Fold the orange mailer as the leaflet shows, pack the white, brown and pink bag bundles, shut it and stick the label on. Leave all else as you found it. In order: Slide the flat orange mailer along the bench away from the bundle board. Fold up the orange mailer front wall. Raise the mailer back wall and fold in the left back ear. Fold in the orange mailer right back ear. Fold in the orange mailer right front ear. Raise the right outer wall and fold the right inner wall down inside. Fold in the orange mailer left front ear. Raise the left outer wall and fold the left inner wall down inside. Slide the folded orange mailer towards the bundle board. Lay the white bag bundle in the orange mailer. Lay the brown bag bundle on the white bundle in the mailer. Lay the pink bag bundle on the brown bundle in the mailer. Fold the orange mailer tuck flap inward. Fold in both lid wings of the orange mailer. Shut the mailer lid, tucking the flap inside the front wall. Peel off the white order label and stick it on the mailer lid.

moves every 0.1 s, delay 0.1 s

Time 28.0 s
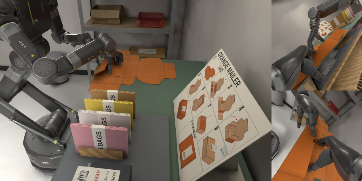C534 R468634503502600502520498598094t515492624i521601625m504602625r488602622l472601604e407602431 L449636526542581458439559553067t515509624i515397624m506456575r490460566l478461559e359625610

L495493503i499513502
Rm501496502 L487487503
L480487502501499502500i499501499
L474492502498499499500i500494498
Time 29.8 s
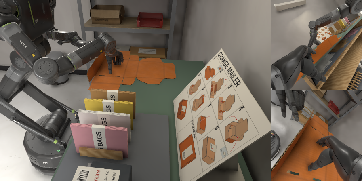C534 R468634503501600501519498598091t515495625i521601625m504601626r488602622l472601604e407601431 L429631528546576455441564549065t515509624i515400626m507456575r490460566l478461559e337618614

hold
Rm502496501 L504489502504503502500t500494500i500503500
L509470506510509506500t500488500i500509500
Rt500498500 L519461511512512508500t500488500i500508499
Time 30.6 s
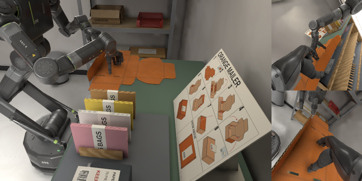C534 R468634503501600501519498598095t515491624i521601625m505600625r488602622l472601604e407602431 L442615534530588464444547568042t515491625i515412626m507456575r490460566l478461559e372615626

Rt500501500 L555477518505503504500t500498500i500510500e554476503
Rm500498501 L553483518505505502500t500499500i500505500e544478501
L552492519504507500500t500498500i500503500e534481500
L550503521503510496500t500494499i500507499m500500499r500500499e524487498
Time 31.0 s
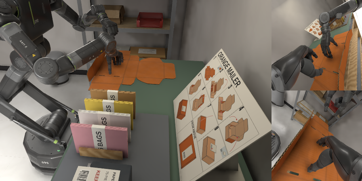C534 R468634503501600501519498598094t515491624i521601625m505600625r488602622l472601604e407601431 L465607543522593470446537575028t515483625i515425626m507456575r490460566l478461559e396605628

L548515523502514492500t500499500i500501500e516494494
Rm499499501 L546523523501516490500t499500500
Rt500501501 L545526523500516489500t500501500m500500501
L537528516498514490500
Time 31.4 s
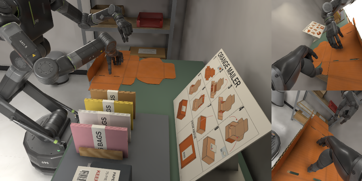C534 R468634503501600501519498598094t515491624i521601625m505601625r488602622l472601604e407601431 L486612553525592469465539585024t515480624i515427625m507456574r490460566l478461559e405602625

Rt500502500 L525529506494511491500
Rm499500501 L515530497492508492500
Rt499501500 L509531492490506493500
L507530489489506493500
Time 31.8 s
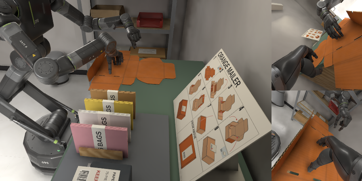C534 R468634503501600502519498598094t515492624i521601625m505600625r488602622l472601604e407601431 L498623557529586458484548587024t515480624i515426626m507456575r490460566l478461559e410605616

L506530489489506493500
Rm499500501 L505522491492504495500
L502511495
Rm499501501
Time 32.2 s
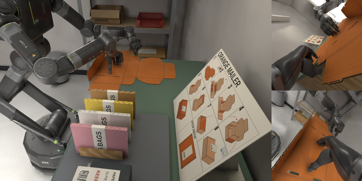C534 R467634503501600502519498598093t515492624i521601625m504601625r488602622l472601604e407601431 L502636551533574441498563578024t515480624i515426626m507456575r490460566l478461559e413610605

Rt501501500
hold
Rt500501500
hold
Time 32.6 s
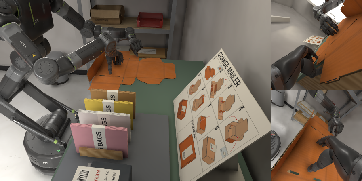C534 R467634503501600502519498598093t515493624i521601625m504601625r488602622l472601604e407601431 L502637551533574441498563578024t515480624i515426626m507456575r490460566l478461559e413610604

L499498500
hold
Rm499500500
L499499500
Rt500500501
L499499499
